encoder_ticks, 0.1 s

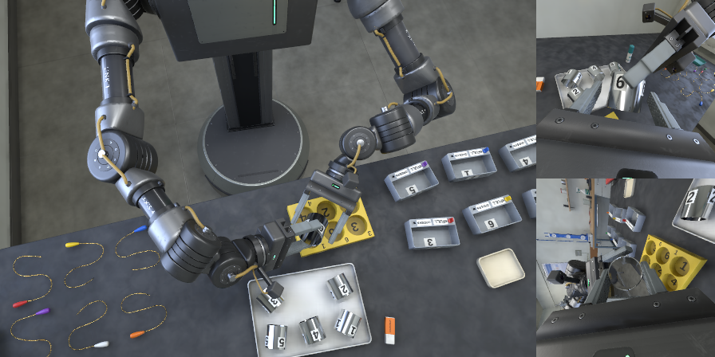R joints 81 6 -70 47 -65 38 -76, 625 80 203, -19 89 -41, 44 -30 -85, 52. L joints 48 33 -41 118 -49 -44 -95, 611 91 189, 73 -55 -40, -59 -80 2, 80. Torso joints 741. Camera 753 -25 988, -32 4 -95, 15 99 -1
2972,2115,1256,2583,1313,2477,1180,52,2592,2418,1581,3392,1487,1551,965,80,741

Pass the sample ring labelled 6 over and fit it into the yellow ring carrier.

2975,2114,1251,2576,1312,2483,1178,42,2592,2421,1582,3397,1484,1552,971,80,741
